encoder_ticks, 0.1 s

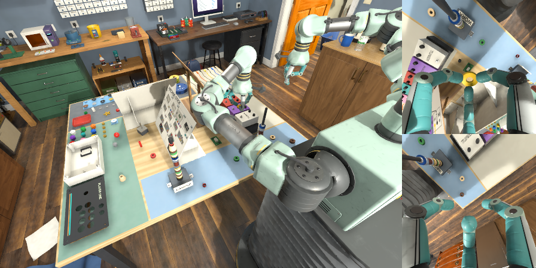R joints 127 36 -123 90 149 -98 143, 523 -239 370, 0 0 -100, 35 -94 0, 48, tips 0 -39 140, 31 18 147, 18 -10 95. L joints 89 15 -72 84 139 -137 96, 532 49 307, 0 0 -100, -91 41 0, 25, tips 0 23 132, 18 -10 132, -16 -10 132. Torso joints 415. Base. Camera -75 504 857, 66 -27 -70, -42 -91 -5
3491,2459,653,3075,3747,929,3679,48,0,-39,140,31,18,147,18,-10,95,3063,2222,1227,3005,3629,490,3137,25,0,23,132,18,-10,132,-16,-10,132,415,0,0,2048

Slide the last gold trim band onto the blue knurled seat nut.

3489,2460,654,3075,3745,929,3680,49,0,-40,141,31,18,147,18,-10,95,3138,2161,1185,2997,3683,526,3187,10,0,18,130,10,-6,128,-10,-7,129,415,0,0,2048
